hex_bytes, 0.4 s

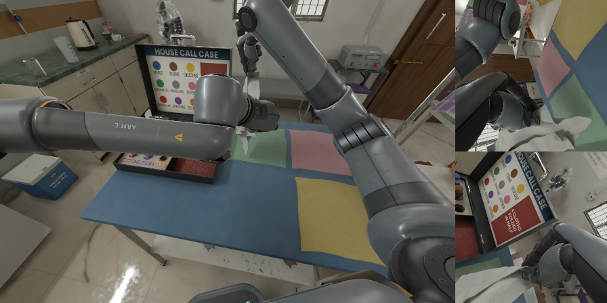R 71 206 557, 17 98 9, -43 -1 90, 0, tips 16 37 124, 24 48 124, 6 47 125, -14 43 56. L 76 288 376, -7 72 69, -100 0 -9, 0, tips 17 -40 124, 24 -53 125, 6 -50 126, -14 -43 56. Base. Head -11 46. Camera 520, 0 72 70, 100 0 0

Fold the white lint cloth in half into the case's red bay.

85080A8C680491A802FFF8008008008008008008008008008008008007959416F488DA798E5FFF800800800800800800800800800800800800800800800800800
